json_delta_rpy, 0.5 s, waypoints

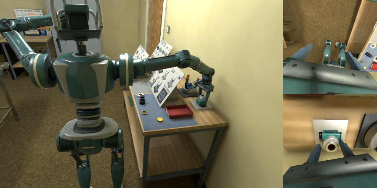R 180 -791 78, 5 -7 -100, 95 31 3, 59. L 382 168 372, 0 0 -100, 0 -100 0, 110. Base. Camera -797 -182 684, 86 -12 -50, -12 -99 3

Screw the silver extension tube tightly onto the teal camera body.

{"right": {"position": {"x": 1.1, "y": -1.0, "z": -3.3}, "rotation": {"roll": 0.9, "pitch": -0.1, "yaw": 0.5}}, "left": {"position": {"x": 0.3, "y": -1.6, "z": 0.2}, "rotation": {"roll": 0.1, "pitch": 0.0, "yaw": 0.0}}, "base": {"forward": 0.2, "left": -0.3, "turn_left": 0.0}}
